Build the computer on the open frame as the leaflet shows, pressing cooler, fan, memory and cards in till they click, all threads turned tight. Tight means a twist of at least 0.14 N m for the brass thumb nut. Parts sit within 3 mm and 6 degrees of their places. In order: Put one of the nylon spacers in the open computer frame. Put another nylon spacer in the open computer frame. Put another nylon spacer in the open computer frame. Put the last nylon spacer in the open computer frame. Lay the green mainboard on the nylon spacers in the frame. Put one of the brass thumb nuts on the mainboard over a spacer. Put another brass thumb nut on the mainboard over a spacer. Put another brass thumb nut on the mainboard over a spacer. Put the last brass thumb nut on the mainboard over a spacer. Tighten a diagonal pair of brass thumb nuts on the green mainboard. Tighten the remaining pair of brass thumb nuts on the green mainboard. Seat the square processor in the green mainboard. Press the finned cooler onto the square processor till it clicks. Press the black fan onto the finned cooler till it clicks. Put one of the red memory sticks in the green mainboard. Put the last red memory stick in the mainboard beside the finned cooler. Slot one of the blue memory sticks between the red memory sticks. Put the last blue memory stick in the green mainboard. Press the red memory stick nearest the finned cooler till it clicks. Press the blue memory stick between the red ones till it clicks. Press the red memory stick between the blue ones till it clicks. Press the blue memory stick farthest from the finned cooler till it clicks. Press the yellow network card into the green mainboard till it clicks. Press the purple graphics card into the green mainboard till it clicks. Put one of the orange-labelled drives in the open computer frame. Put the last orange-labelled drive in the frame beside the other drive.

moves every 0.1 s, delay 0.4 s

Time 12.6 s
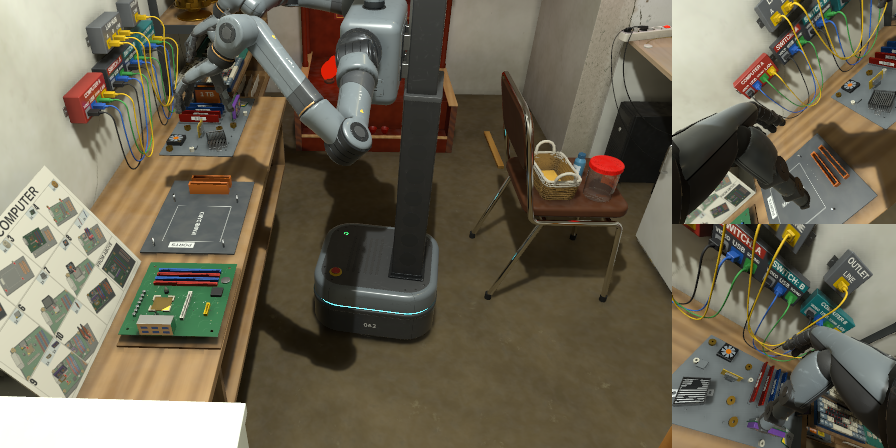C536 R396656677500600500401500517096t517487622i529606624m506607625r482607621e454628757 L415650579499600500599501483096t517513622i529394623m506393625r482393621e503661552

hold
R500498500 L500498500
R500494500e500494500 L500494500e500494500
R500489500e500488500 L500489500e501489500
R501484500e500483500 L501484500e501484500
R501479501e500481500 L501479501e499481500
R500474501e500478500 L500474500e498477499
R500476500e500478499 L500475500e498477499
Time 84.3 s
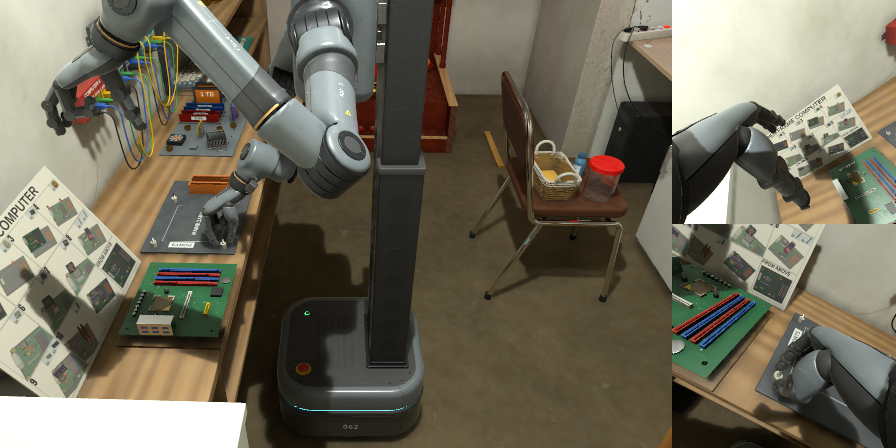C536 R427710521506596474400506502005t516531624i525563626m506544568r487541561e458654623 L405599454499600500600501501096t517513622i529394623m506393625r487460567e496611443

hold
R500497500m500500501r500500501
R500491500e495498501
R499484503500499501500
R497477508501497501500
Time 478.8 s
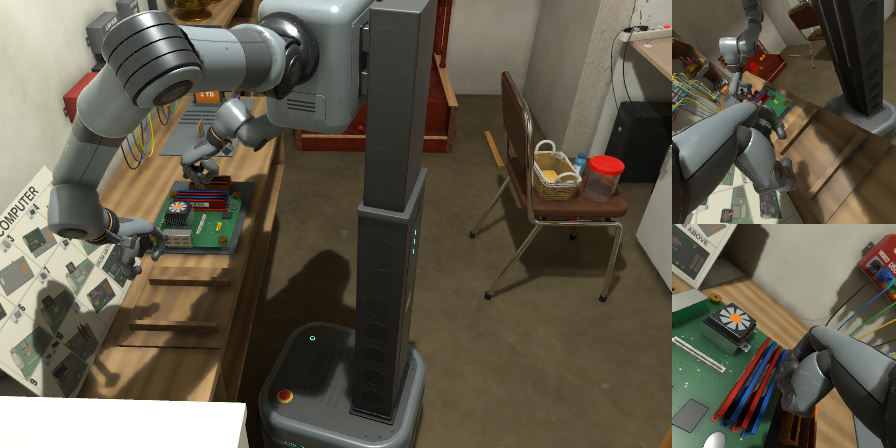C536 R406700565497600500400497502000t523542581i523541621m506544575r487540567e499649625 L403678460498600500469499405016t517476608i526431609m506456575r487460566e442561418

hold
R501499500i500505502
R502495500500500499500
R503488500500500498500
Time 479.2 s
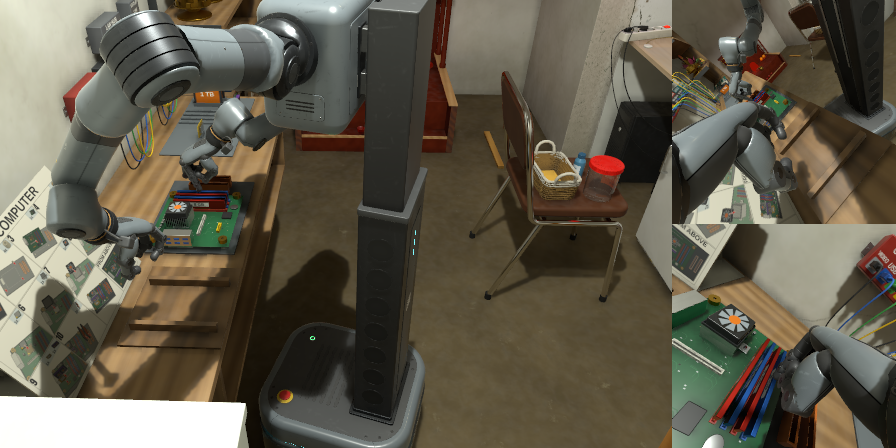C536 R405700565496600499400496502000t523543581i523546623m506544575r487540567e499649625 L403678460499600500469499405016t517476608i526431609m506456575r487460566e443561418

R504480501i500499500
R505480501501500499500i500497499
R504486500
R502493500
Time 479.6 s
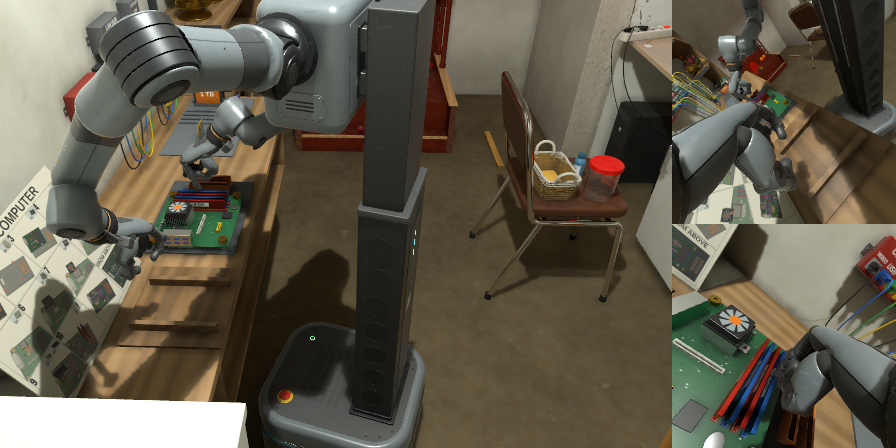C536 R406698565497600499400497502000t524544581i524550625m506544575r487540567e500649625 L403678460499600500469499405016t517476608i526431609m506456575r487460566e443561418

R500498500500500499500
hold
hold
hold
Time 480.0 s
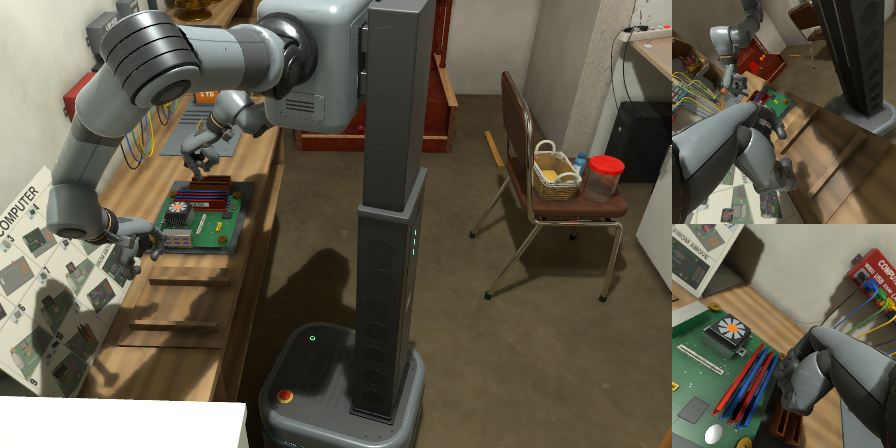C536 R408691565498600500400498502000t524544581i524548624m506544575r487540567e499649626 L403678460499600500469499405016t517476608i526431609m506456575r487460566e443561418

Rt500501504i500504502m500500502
Rt499497519i502521504m500502515
Rt496478539i504539504m500520538
Rt494450537i504547499m500544545
Rt495448521m500553531
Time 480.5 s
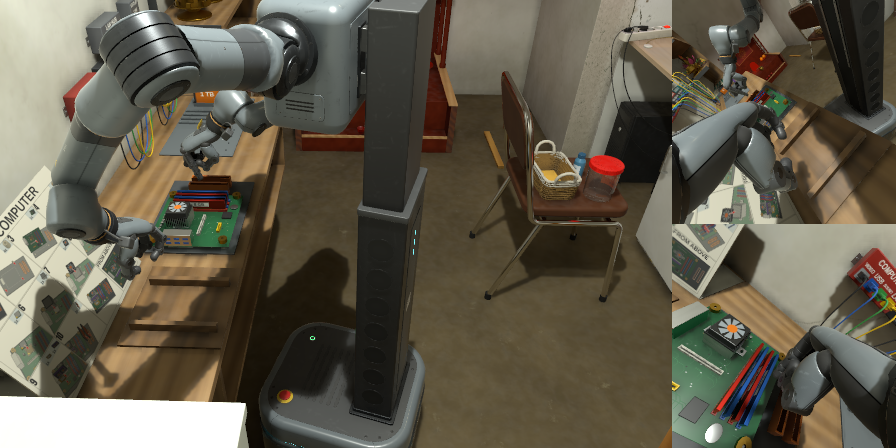C536 R408691565499600500400499502000t524544581i524548624m506544575r487540567e499648626 L403678460499600500469499405016t517476608i526431609m506456575r487460566e443561418

Ri502524495m500542512
Rt499485497m500524501
Rm500511499
hold
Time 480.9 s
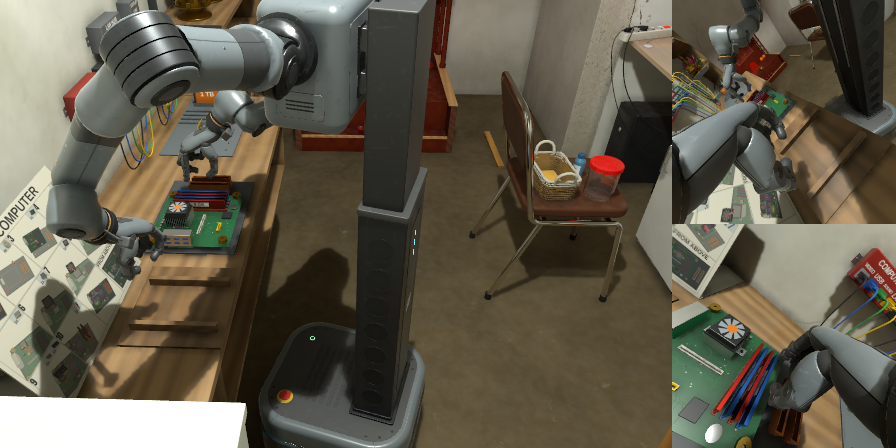C536 R408691565499600500400499502052t519512623i527588628m506573620r487540567e499648626 L403678460499600500469499405016t517476608i526431609m506456575r487460566e443561418

Rt500499500
R500500501t500510502i500497501m500496500
R499500506t500516502i499491501m500491500
R497501514501500500500t500516501i499488501m500488500
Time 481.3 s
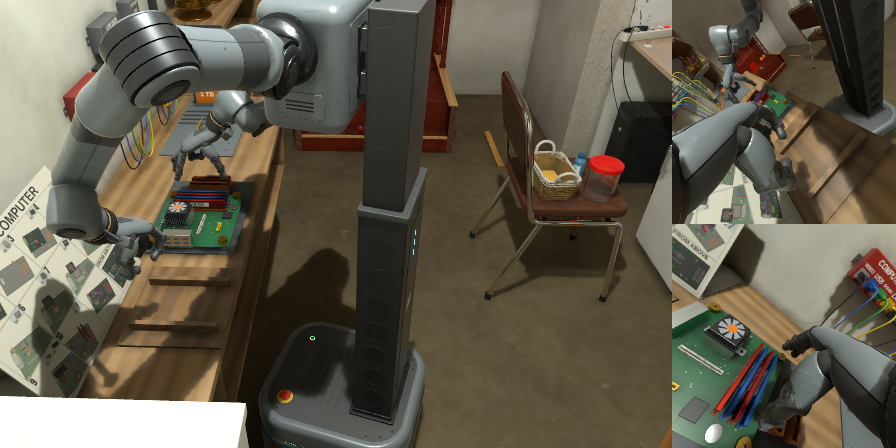C536 R408691565499600500400499502096t517488622i529605624m506606625r487540567e499649626 L403678460499600500469499405016t517476608i526431609m506456575r487460566e443561418

R494501526502500501500t500511500i499489500m500488500e502489515
R492502537503499501500t500511500i499490499m500488500
R491502544504499501500t500514500i499489500m500488500
R490503549504499500500t500517500i499489500m500488500
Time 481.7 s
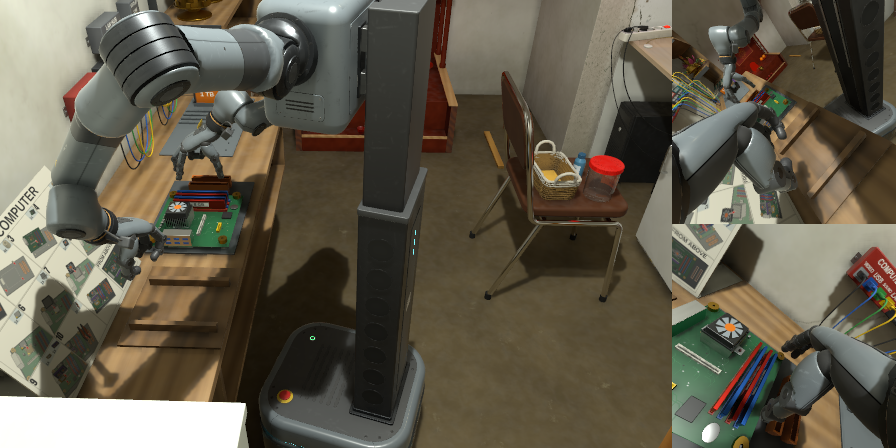C536 R407691567499600500400499502084t517499624i528598625m506600624r487540567e499648627 L403678460499600500469499405016t517476608i526431609m506456575r487460566e443561418

R489503550504499500500i499488500m500488500
R489502550504499501500t500509500i499488500m500488500
R489502550504499501500t500508500i499488500m500488500e503479520
R489502550504499501500t500502500i499489500m500489500e502479518
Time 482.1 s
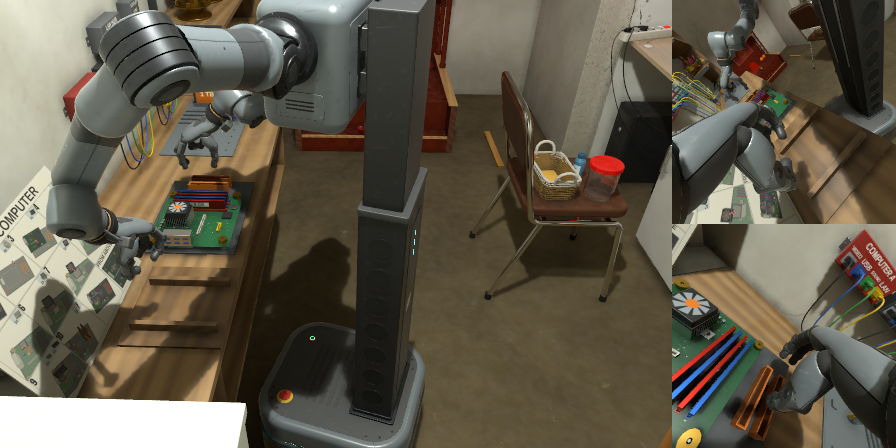C536 R404692583498600505400498501054t517515624i527584625m506585624r487540567e501642634 L403678460499600500469499405016t517476608i526431609m506456575r487460566e443561418

R489503550504499501500t500503500i499494500m500495500e502480515
R490502549504499501500t500499500i500499500m500499500
R490502549504499501500t500507498i500497499m500497499r500500499
R489502550504499501500t500502500i500499500m500498500
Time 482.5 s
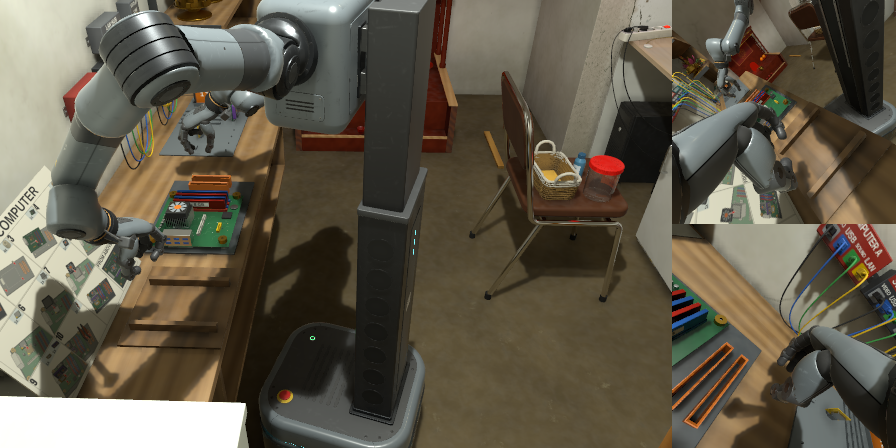C536 R399693605497599511400497499026t517527624i526569625m506570625r487540567e503634643 L403678460499600500469499405016t517476608i526431609m506456575r487460566e443561418

R489503551504499501500t500507498i500495499m500496499r500500499
R489502550504499501500t501515496i499491498m500493498r500500497
R489502550504499501500t500498500i500501500m500500501r500500501
R490502548504499501500m500502501r500500501
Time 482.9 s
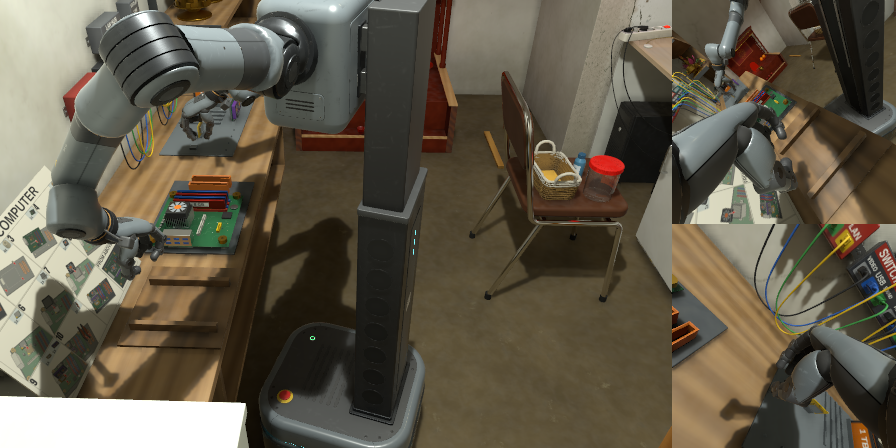C536 R394694627496598517400496497018t517530623i525564624m506565624r487540567e503626649 L403678460499600500469499405016t517476608i526431609m506456575r487460566e442561418

R491502545504499501500m500504501
R492502539503499501500
R494502528502499500500
R497501517
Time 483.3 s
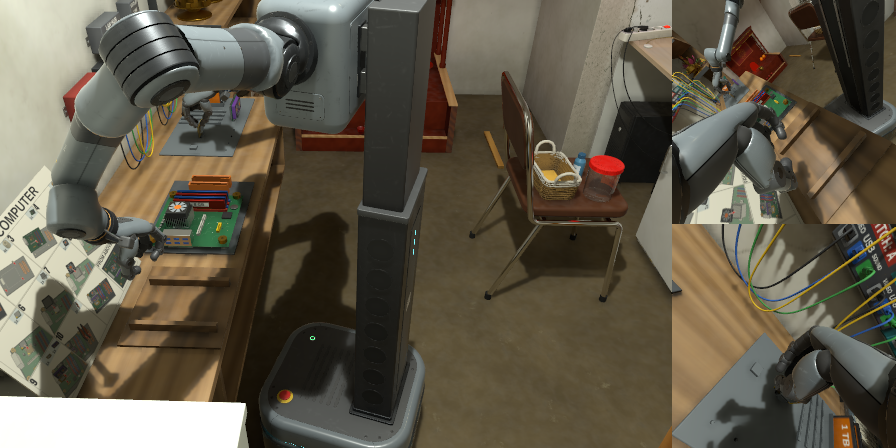C536 R389695649494597522400495495008t517536622i525561624m506561624r487540566e501621652 L403678460499600500469499405016t517476608i526431609m506456575r487460566e442561418

R498499507501500500500
R500500501
hold
hold
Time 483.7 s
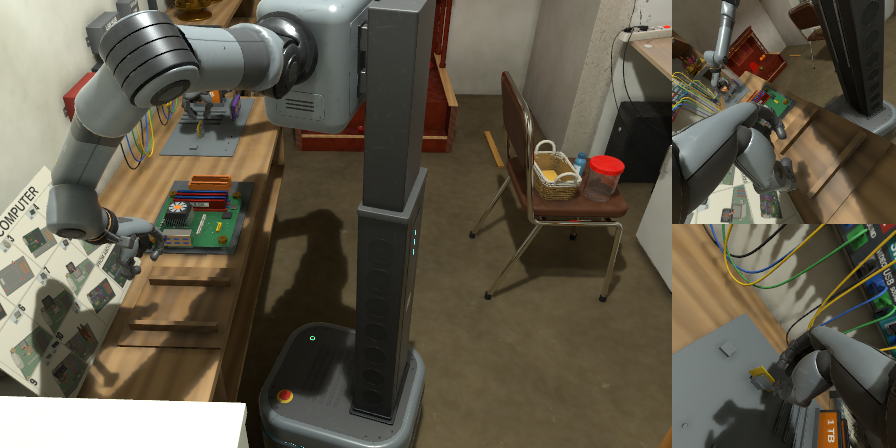C536 R386695664493596526400495493018t517530623i525564624m506564624r487540566e497618654 L403678460499600500469499405016t517476608i526431609m506456575r487460566e442561418

hold
R499506498
R499513497501500501500
R500520498
R500522499
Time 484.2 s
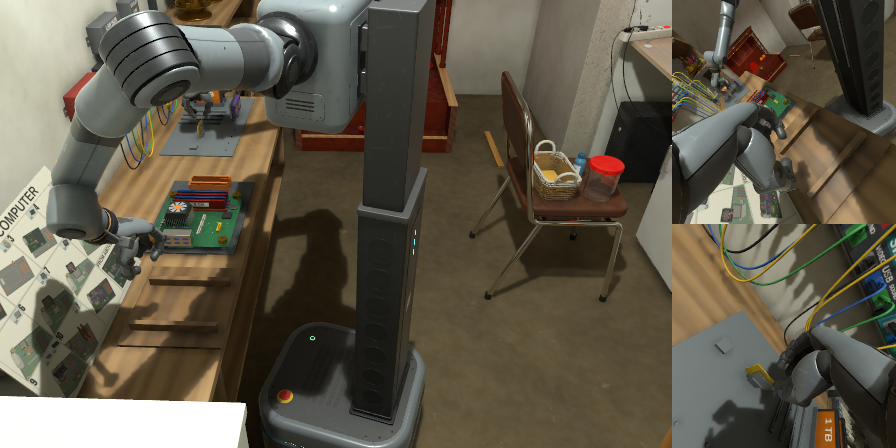C536 R386695665493596526400495493018t517529623i525564624m506564624r487540566e496617654 L403678460499600500469499405016t517476608i526431609m506456575r487460566e442561418

R500519500
R500512500
R500506500
R500502500
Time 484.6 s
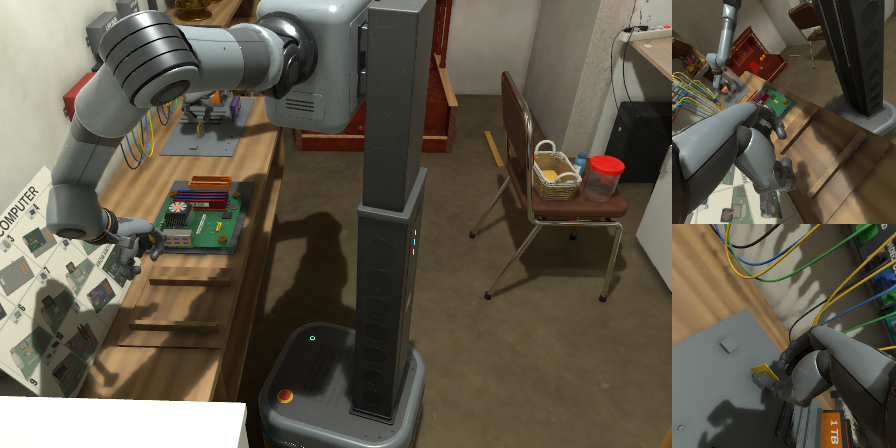C536 R386700664492596527400494493018t517529623i525564624m506564624r487540566e496621652 L403678460499600500469499405016t517476608i526431609m506456575r487460566e442561418

hold
Rt500501500i500498500m500498500
Rt500503500i500496500m500495500
Ri500496500
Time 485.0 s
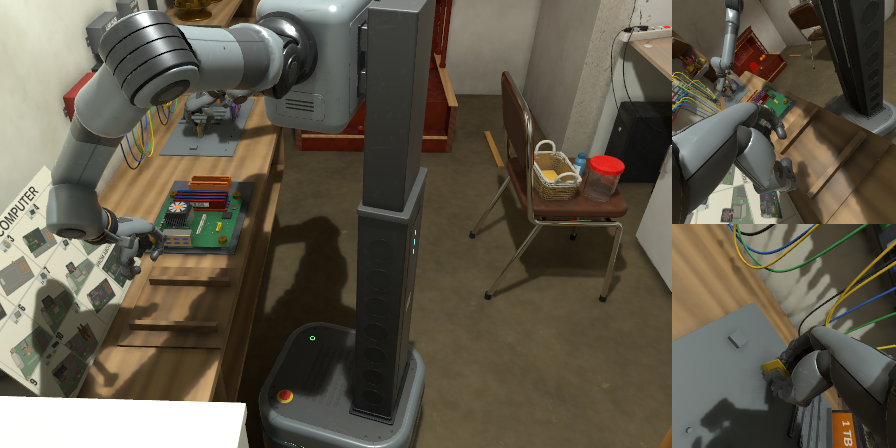C536 R386706664492596527400494493018t517529623i525564624m506564624r487540566e495625649 L403678460499600500469499405016t517476608i526431609m506456575r487460566e442561418

Rt500503500i500495500m500495500
Rt500503500i500495500m500495500
Ri500495500m500495500
Rt500503501i500501500m500495500
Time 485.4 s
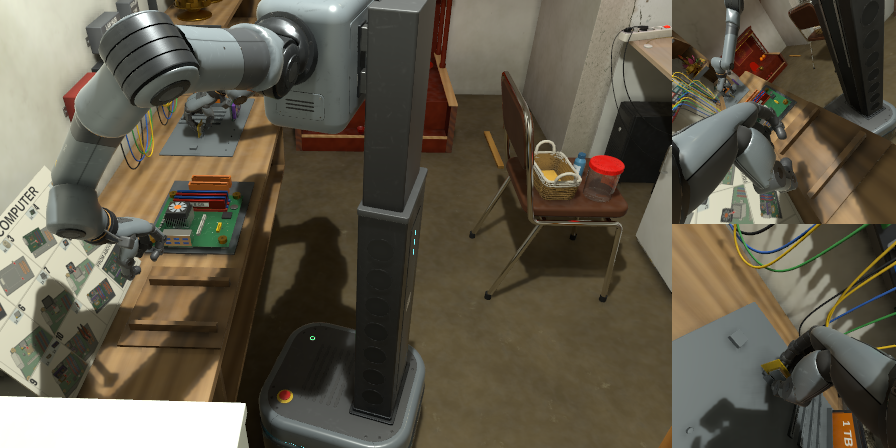C536 R385706664492596527400494493014t517531623i525562625m506561624r487540566e495625649 L403678460499600500469499405016t517476608i526431609m506456575r487460566e442561418

Rt500506498i500496498m500497498
Rt502523491i499487495m500490494r500500498
Rt505536481i498479491m500483489r500500497
Rt506539477i498477489m500480487
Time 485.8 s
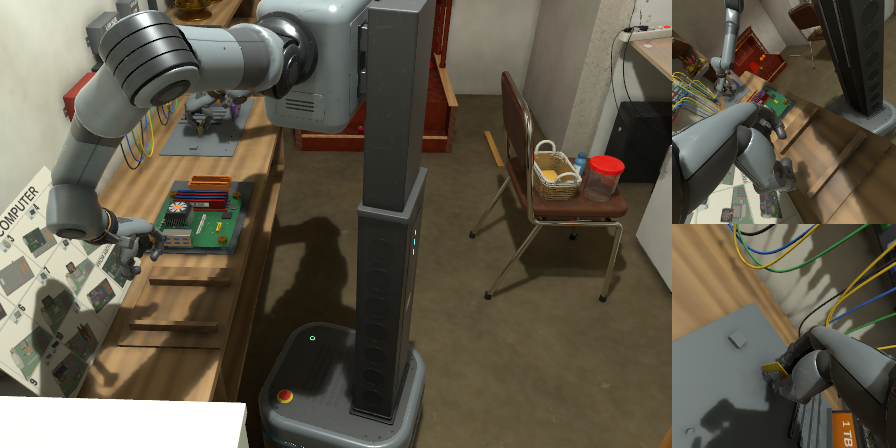C536 R385706664492596527400494493007t517533623i524558625m506556625r487540566e495625649 L403678460499600500469499405016t517476608i526431609m506456575r487460566e442561418

Rt506539478i498476489m500479488r500500497
Rr500500497
hold
Rr500500497
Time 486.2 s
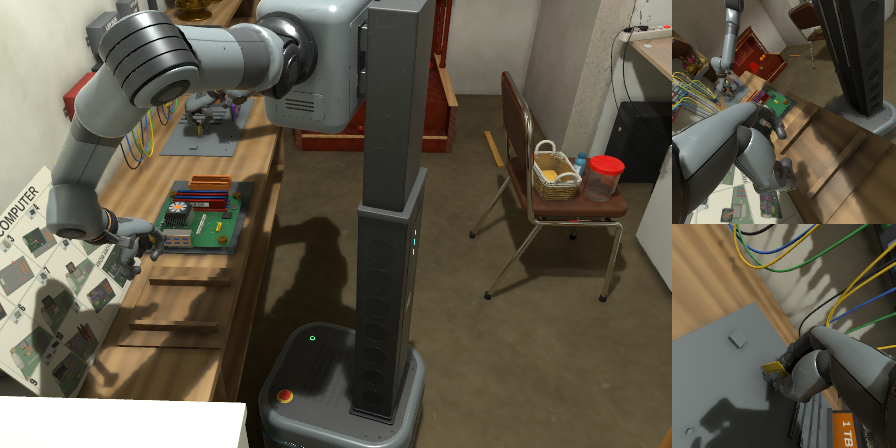C536 R385706664492596527400494493003t517537623i524557624m506555624r487540564e495625649 L403678460499600500469499405016t517476608i526431609m506456575r487460566e443561418

R501499500
R501494500
R500488500r500501498
R500482500e502487508
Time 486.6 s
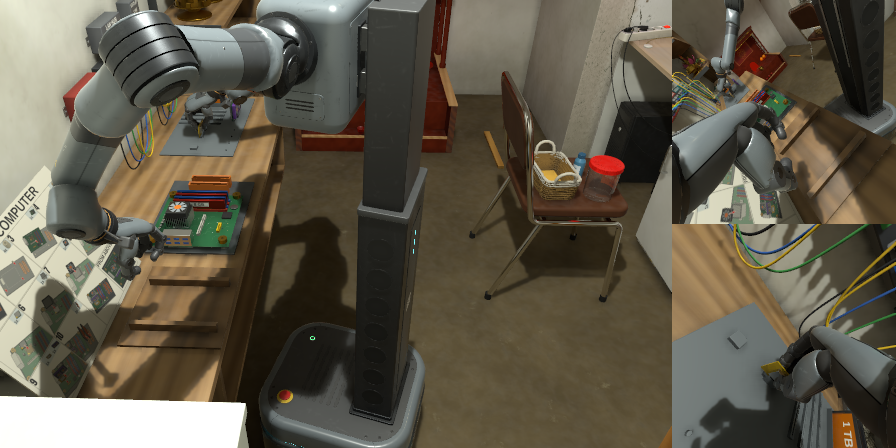C536 R385706664492596527400494493003t517537623i524557625m506555624r487540561e495625649 L403678460499600500469499405016t517476608i526431609m506456575r487460566e443561418

R500478498e503485509
R501478496r500501499e505487508
R502480493e506489506
R503481489e507490505
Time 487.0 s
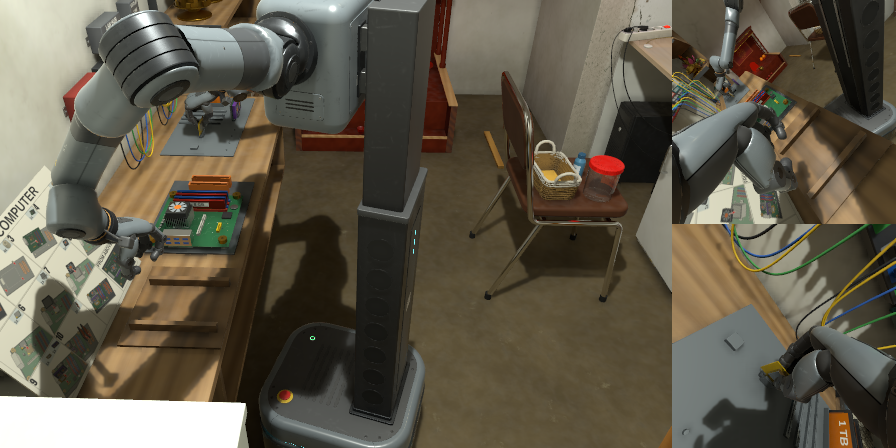C536 R386703664492596527400494493003t517537623i524557625m506555624r487541558e495624650 L403678460499600500469499405016t517476608i526431609m506456575r487460566e442561418

R505482483e508491504
R509486471
R512491459
R514496453
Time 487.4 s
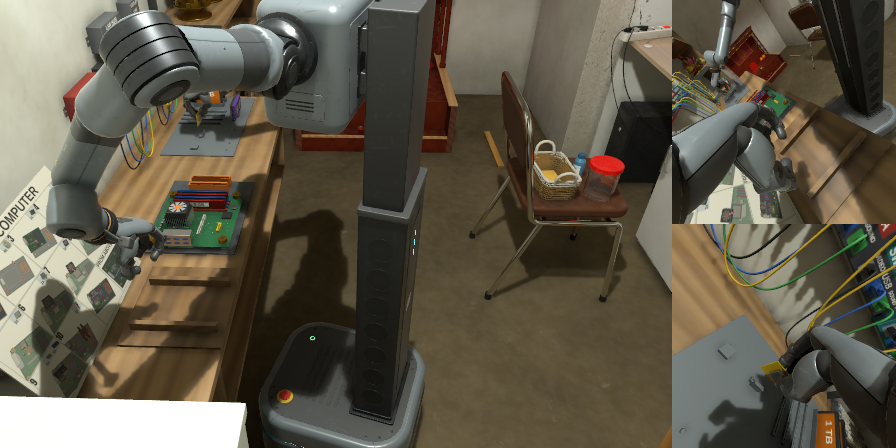C536 R386694662492596527400494493003t517537623i524557625m506555624r487542557e497618653 L403678460499600500469499405016t517476608i526431609m506456575r487460566e443561418

R514498450
R514500449
R515501449
R515501449
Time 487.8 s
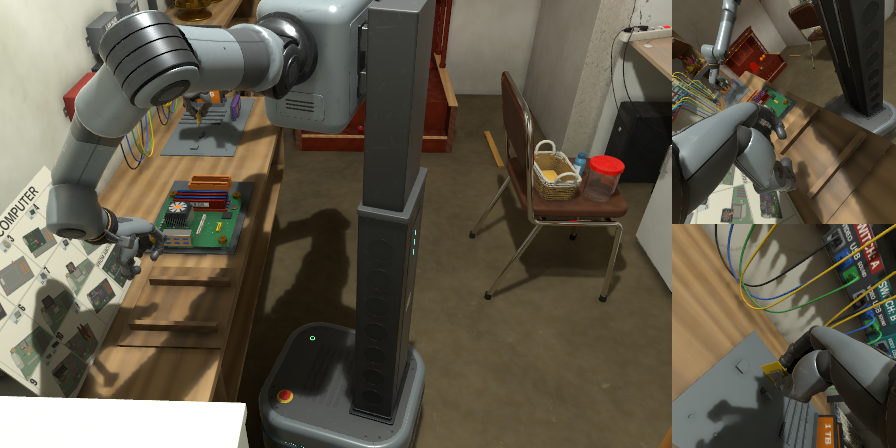C536 R390689648492596527400494493003t517537623i524557625m506555624r487542557e502617654 L403678460499600500469499405016t517476608i526431609m506456575r487460566e443561418

R514500449
R515500448499499499500e498518488
R515500449e497517487
R514500449500499500500e496520483
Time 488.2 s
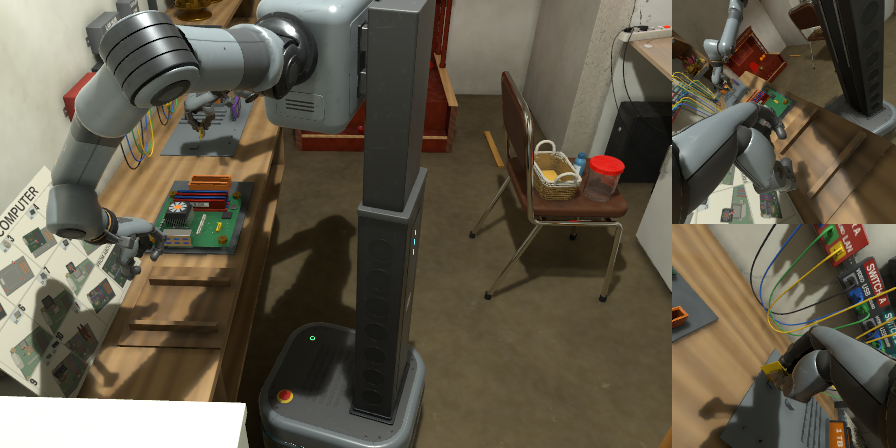C536 R397689626492596527400494493003t517537623i524557625m506555624r487542557e505624650 L403678460499600500469499405016t517476608i526431609m506456575r487460566e443561418

R514500449e495522480
R515501449e494523478
R515500450e493523477
R515500449e492522475
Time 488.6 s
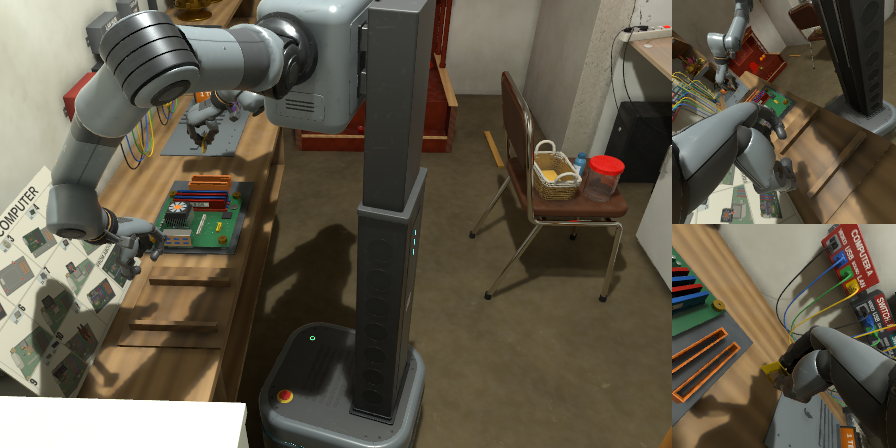C536 R403689604492596527400494493003t517537623i524557625m506555624r487542557e505632644 L403678460499600500469499405016t517476608i526431609m506456575r487460566e443561418

R515500448
R515500449499499500500 L500500500
R515500449
R515500450
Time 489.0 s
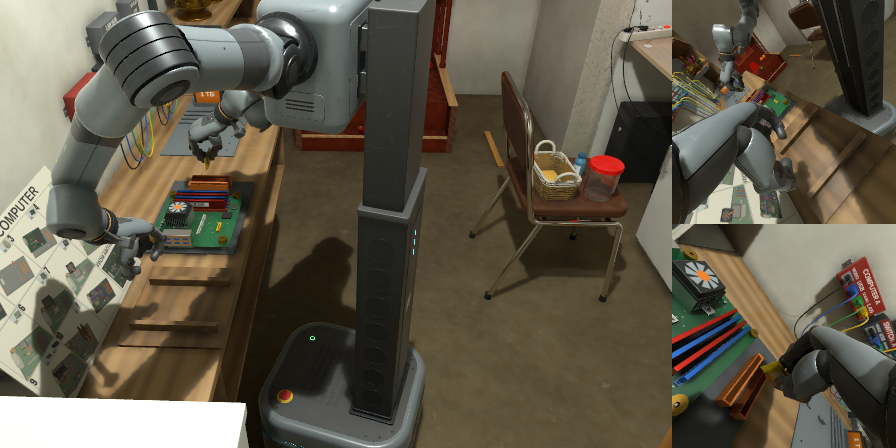C536 R410689582492596527400494493003t517537623i524557625m506555624r487542557e503642635 L403678460499600500469499405016t517476608i526431609m506456575r487460566e443561418

R515500448e488516465
R515501449t508539477m500479487r500501499e488513465
R514502452500499499500e491511466
R511510462e495507472
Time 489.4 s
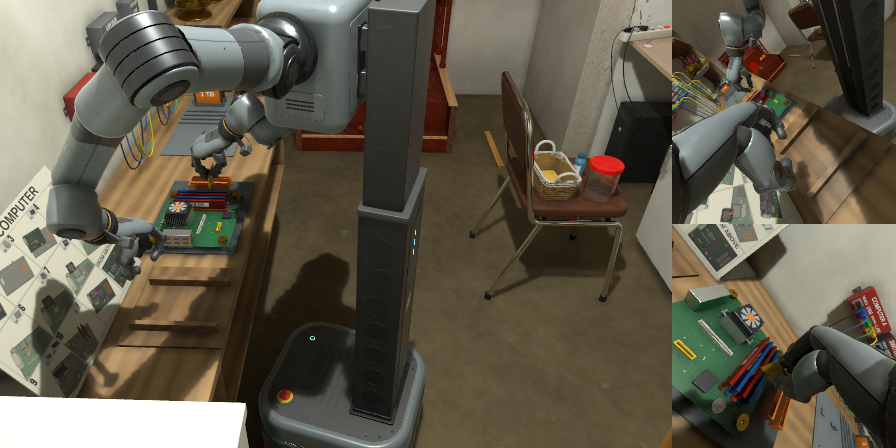C536 R416689560492596526401494492003t517537623i524557625m506555624r487542557e500651622 L403678460499600500469499405016t517476608i526431609m506456575r487460566e442561418

R508519473e498504481
R505520486
R502516496
R500509500
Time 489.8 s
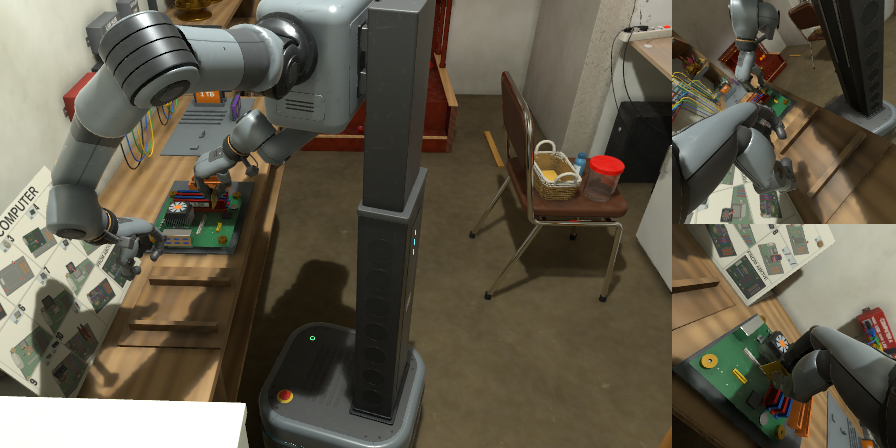C536 R422690538492596526401495491002t517537622i524557625m506555624r486543556e495657607 L403678460499600500469499405016t517476608i526431609m506456575r487460566e443561418

R500503501
hold
hold
R499503501499499499500
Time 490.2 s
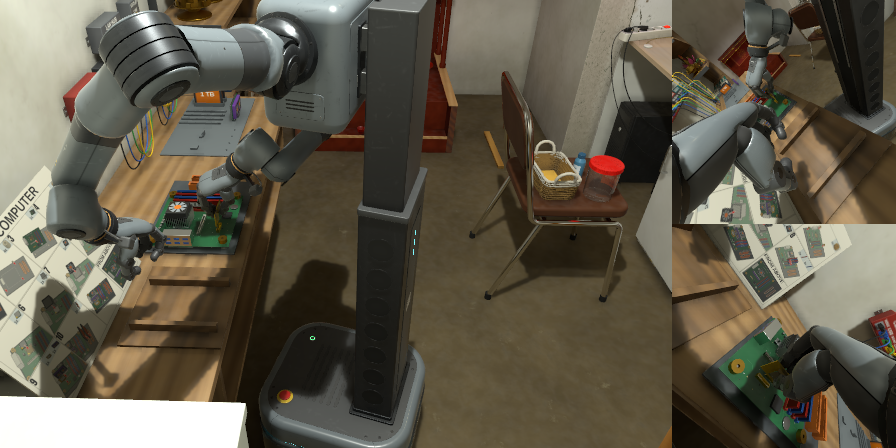C536 R424697533493596526401495491002t517537622i524557625m506555624r486543556e495658601 L403678460499600500469499405016t517476608i526431609m506456575r487460566e443561418

R498506501499498498500t507538478i498476488
R497507502499498498500
R497506501498498498500
hold
hold
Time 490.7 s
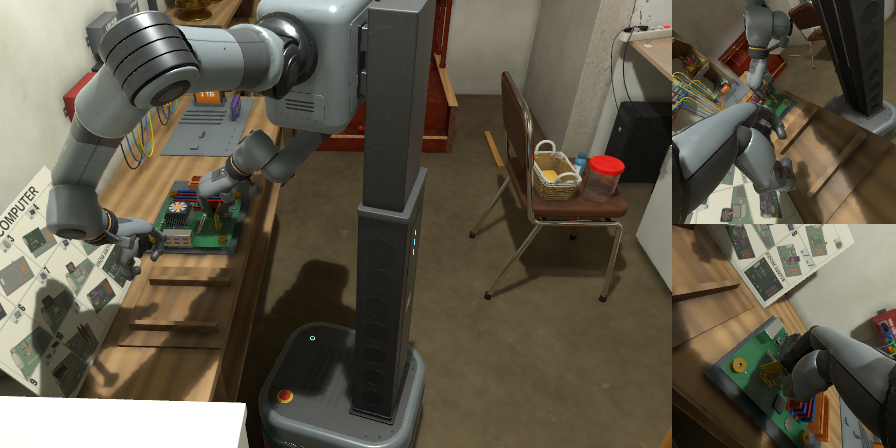C536 R424698533493597525401496490002t517537622i524557625m506555624r486543556e495658602 L403678460499600500469499405016t517476608i526431609m506456575r487460566e442561418

hold
R500500500
hold
hold
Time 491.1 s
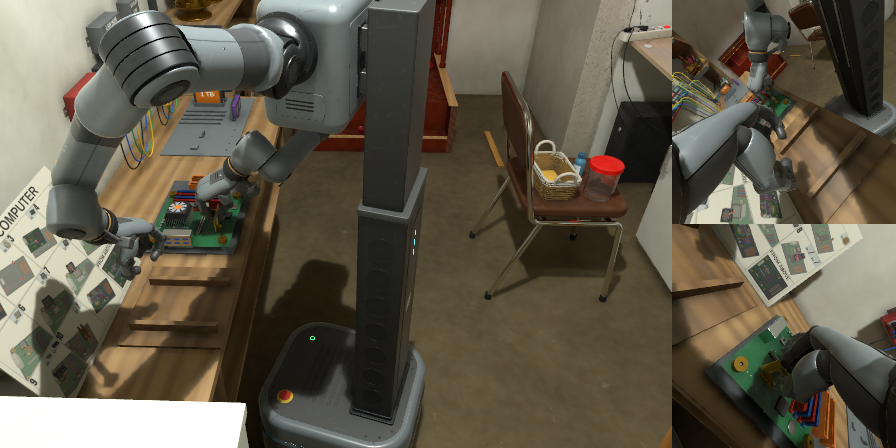C536 R423700533495597523401498488002t517537622i524557625m506555624r486543556e495657603 L403678460499600500469499405016t517476608i526431609m506456575r487460566e442561418

R501500500500501500500
R501500499500502500500
R501502499
R501503500
R500503501
R500503501
hold
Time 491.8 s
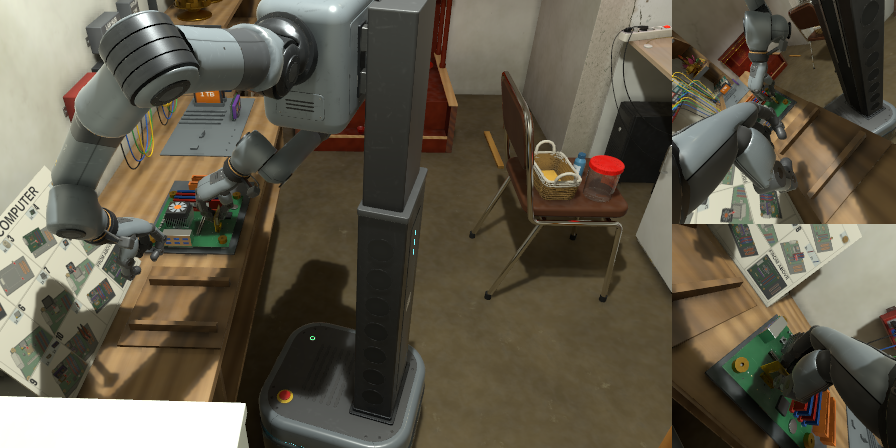C536 R423701533495597523401498490002t517537622i524557625m506555624r486543556e495658602 L403678460499600500469499405016t517476608i526431609m506456575r487460566e442561418

hold
R500506500
R500511500
R501514500
R501517501t506539477i498477489m500480488
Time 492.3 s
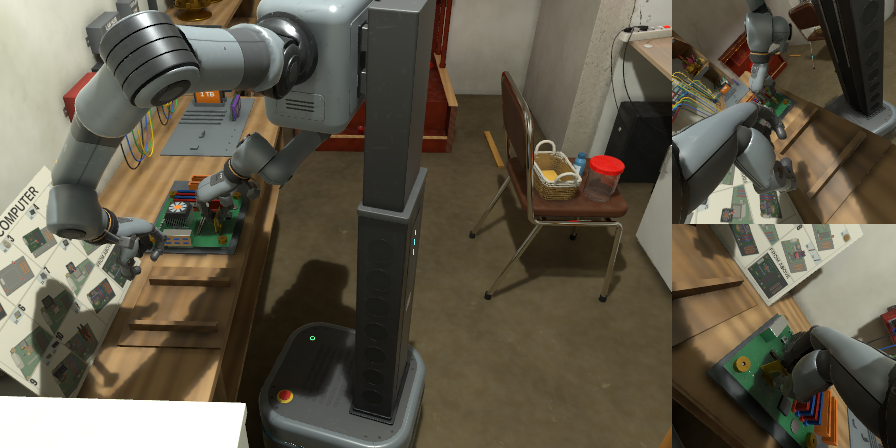C536 R423702533495597523401498490002t517537622i524557625m506555624r486543556e495658602 L403678460499600500469499405016t517476608i526431609m506456575r487460566e442561418

R500519501
R500520502
hold
R498501499500500500500
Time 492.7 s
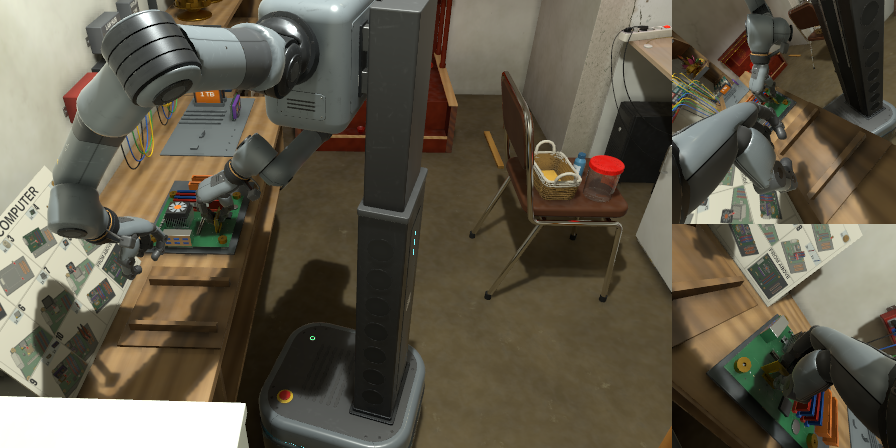C536 R423702533494597523401497490002t517536622i524556625m506554624r486543556e495658602 L403678460498600500469499405016t517476608i526431609m506456575r487460566e442561418

hold
hold
hold
hold
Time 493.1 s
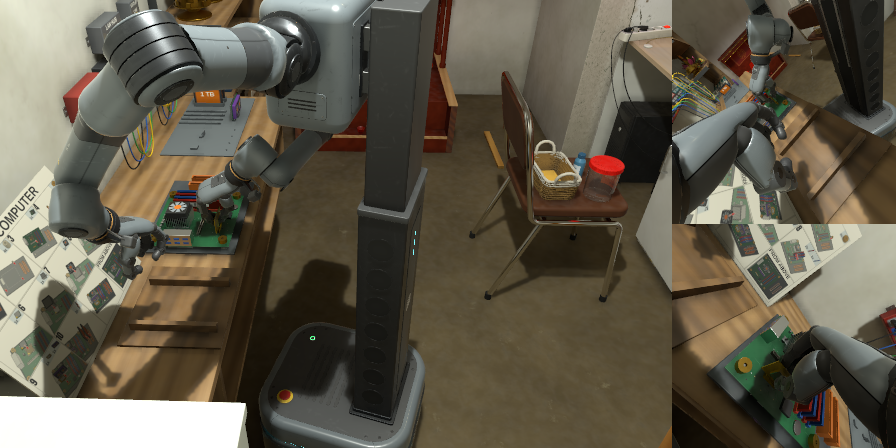C536 R423702533494597523401496490002t516536622i524556624m506554623r486543556e495658602 L404678460498600500469499405016t517476608i526431609m506456575r487460566e442561418

R498502499
R498501500
R499501500
R500500500
